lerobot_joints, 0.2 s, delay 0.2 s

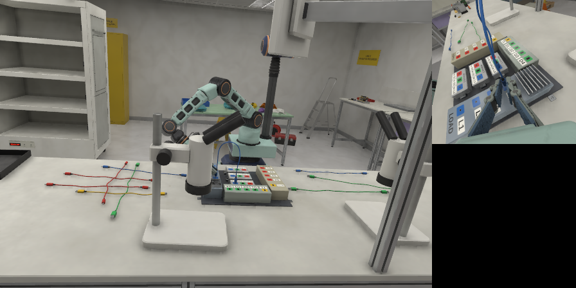R joints 49 51 -3 76 40 91 -140, 460 -257 94, 19 76 -62, 97 -26 -2, 12. Torso joints 428. Base. Camera 1641 -389 606, -95 11 -31, 9 99 8
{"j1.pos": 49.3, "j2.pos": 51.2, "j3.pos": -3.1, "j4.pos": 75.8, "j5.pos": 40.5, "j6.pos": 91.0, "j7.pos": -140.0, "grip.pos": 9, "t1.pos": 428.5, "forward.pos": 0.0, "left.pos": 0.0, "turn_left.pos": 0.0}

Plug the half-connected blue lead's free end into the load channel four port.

{"j1.pos": 48.6, "j2.pos": 52.5, "j3.pos": -3.8, "j4.pos": 75.6, "j5.pos": 40.6, "j6.pos": 90.1, "j7.pos": -140.4, "grip.pos": 0, "t1.pos": 428.1, "forward.pos": -0.1, "left.pos": 0.0, "turn_left.pos": 0.0}
